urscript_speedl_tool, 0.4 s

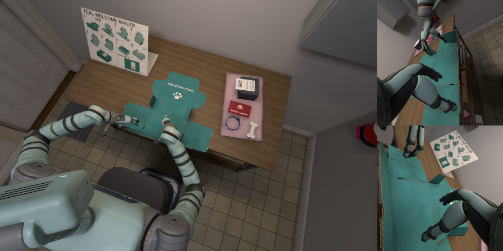R -104 908 304, 3 100 7, -28 -6 96, 79, tips 13 -6 104, 18 85 105, 3 85 105. L -306 898 304, 1 100 -4, -95 0 -31, 65, tips 13 -1 105, 17 -78 107, 4 -78 106. Base. Camera 1797, 1 95 32, 100 -1 0

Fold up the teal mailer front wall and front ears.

speedl(in_tool([0.043, 0.086, 0.082, 0.12, 0.09, -0.62]), a=5) # right
rq_move(3) # right
set_thumb([0.000, 0.000, 0.000]) # right
set_index([0.000, 0.000, 0.000]) # right
set_middle([0.000, 0.000, 0.000]) # right
speedl(in_tool([0.066, 0.147, 0.056, 0.11, -0.21, -0.28]), a=5) # left
rq_move(67) # left
set_thumb([0.000, -0.006, 0.000]) # left
set_index([0.000, 0.010, 0.001]) # left
set_middle([0.000, 0.004, -0.001]) # left
set_base([0.000, 0.000, 0.000])
